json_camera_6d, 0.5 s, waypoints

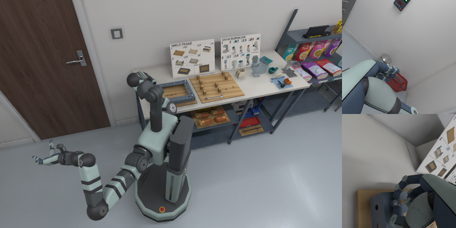R -162 -228 1731, -4 64 77, 53 -64 56, 2, tips 8 28 90, 22 47 92, 6 38 58, -8 35 53. L -614 173 992, -71 -54 46, 67 -72 19, 81, tips 13 10 103, 18 -89 104, 3 -89 105, -11 -90 102. Base. Camera 2081, 4 -64 -77
{"right": {"position": [-0.162, -0.228, 1.731], "rotation": [-0.844, -0.433, 0.317, 0.535, -0.636, 0.556], "gripper": 0.002, "thumb": [0.008, 0.028, 0.090], "index": [0.022, 0.047, 0.092], "middle": [0.006, 0.038, 0.058], "ring": [-0.008, 0.035, 0.053]}, "left": {"position": [-0.614, 0.173, 0.992], "rotation": [-0.231, -0.446, -0.865, 0.671, -0.717, 0.191], "gripper": 0.081, "thumb": [0.013, 0.010, 0.103], "index": [0.018, -0.089, 0.104], "middle": [0.003, -0.089, 0.105], "ring": [-0.011, -0.090, 0.102]}, "base": [0.000, 0.000, 0.000]}

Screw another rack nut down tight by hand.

{"right": {"position": [-0.161, -0.227, 1.732], "rotation": [-0.844, -0.433, 0.317, 0.535, -0.636, 0.556], "gripper": 0.000, "thumb": [0.015, 0.033, 0.087], "index": [0.018, 0.042, 0.089], "middle": [0.006, 0.038, 0.058], "ring": [-0.008, 0.035, 0.053]}, "left": {"position": [-0.613, 0.173, 0.992], "rotation": [-0.230, -0.447, -0.864, 0.671, -0.716, 0.192], "gripper": 0.081, "thumb": [0.013, 0.010, 0.103], "index": [0.018, -0.089, 0.104], "middle": [0.003, -0.089, 0.105], "ring": [-0.011, -0.090, 0.102]}, "base": [0.000, 0.000, 0.000]}
